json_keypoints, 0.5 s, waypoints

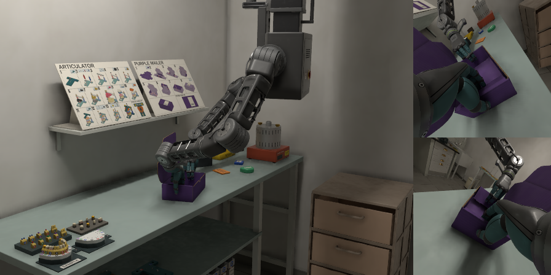R 439 -12 46, -2 22 -98, -7 97 22, 3, tips 18 42 121, 25 59 125, 9 60 125, -10 43 55. L 424 191 52, 1 -7 -100, -8 99 -7, 38, tips 15 -20 124, 23 -73 125, 7 -73 125, -10 -40 65. Base. Camera -300 1972 671, 31 -93 -20, -95 -32 0
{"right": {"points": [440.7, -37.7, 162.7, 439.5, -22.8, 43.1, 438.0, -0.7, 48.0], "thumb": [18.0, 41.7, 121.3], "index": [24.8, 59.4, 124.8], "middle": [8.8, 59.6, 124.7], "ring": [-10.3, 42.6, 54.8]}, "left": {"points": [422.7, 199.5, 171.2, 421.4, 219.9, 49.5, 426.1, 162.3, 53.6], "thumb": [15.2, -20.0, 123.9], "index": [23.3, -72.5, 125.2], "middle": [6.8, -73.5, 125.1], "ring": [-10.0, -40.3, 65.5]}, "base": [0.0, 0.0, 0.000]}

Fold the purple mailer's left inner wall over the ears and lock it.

{"right": {"points": [436.7, -36.0, 149.7, 434.6, -21.3, 30.2, 433.3, -1.8, 34.3], "thumb": [19.9, 68.1, 107.9], "index": [20.4, 41.7, 117.6], "middle": [5.5, 41.7, 116.3], "ring": [-10.3, 42.1, 56.2]}, "left": {"points": [421.7, 193.7, 166.5, 420.6, 211.9, 46.5, 423.5, 175.8, 46.5], "thumb": [16.0, -30.6, 122.6], "index": [23.3, -66.8, 123.9], "middle": [6.1, -67.1, 123.6], "ring": [-10.0, -41.3, 62.6]}}
